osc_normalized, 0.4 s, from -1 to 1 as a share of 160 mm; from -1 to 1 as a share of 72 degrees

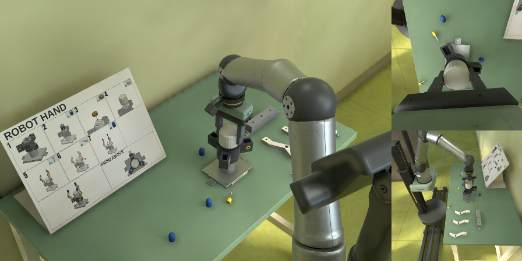R 499 -249 143, 0 0 -100, 99 14 0, 57. Base. Camera -166 577 1073, 53 -54 -65, -72 -70 0

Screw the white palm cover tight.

[0.000, 0.000, 0.000, 0.000, 0.000, -0.550, 0.20, 0.000, 0.000, 0.000]
